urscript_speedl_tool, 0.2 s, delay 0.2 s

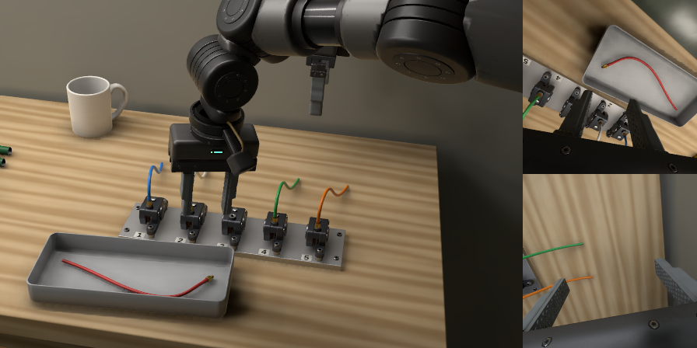R 124 602 1170, 0 100 0, 17 0 99, 110. L -53 614 845, -10 99 6, -98 -8 -20, 45. Camera 753, 2 55 83, 100 -4 0

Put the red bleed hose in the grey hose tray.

speedl(in_tool([0.000, 0.000, 0.000, 0.00, 0.00, 0.00]), a=5) # right
rq_move(0) # right
speedl(in_tool([0.000, 0.002, -0.010, 0.00, 0.00, 0.00]), a=5) # left
rq_move(72) # left
